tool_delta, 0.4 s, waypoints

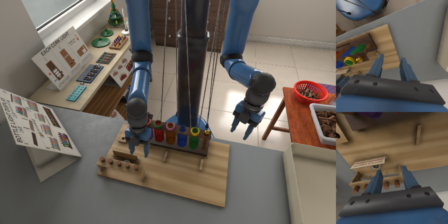R -140 745 456, -6 97 -22, 97 0 -26, 53. L 269 657 486, -14 98 -15, 72 0 -69, 46. Base. Camera 855, -2 74 67, 100 3 0

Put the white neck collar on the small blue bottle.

R493440556500502500500 L500500500 B500500500
